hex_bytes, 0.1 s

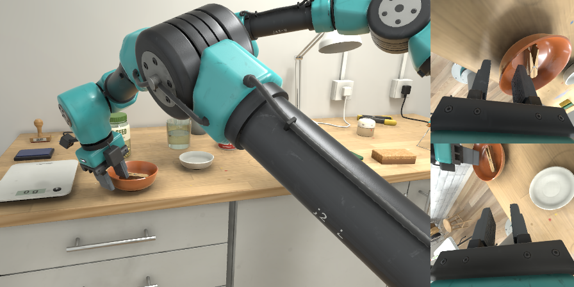R -32 198 876, -52 79 -32, 20 48 86, 26. L -229 338 737, 19 94 27, 55 -33 77, 35. Camera 383, 1 32 95, 100 -2 0

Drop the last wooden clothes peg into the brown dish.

800800800800800800B8C7FF8037448008008009FA
